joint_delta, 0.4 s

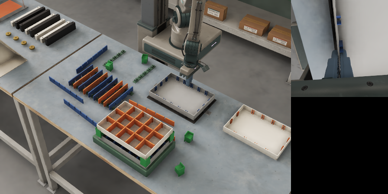R joints 35 19 -16 144 17 17 -66, 252 -227 30, 0 -1 -100, 1 -100 1, 3. Torso joints 529. Base. Camera 1010 -1481 1345, -46 55 -70, 77 63 0

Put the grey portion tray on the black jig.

R505507507503506485496498 B500500500
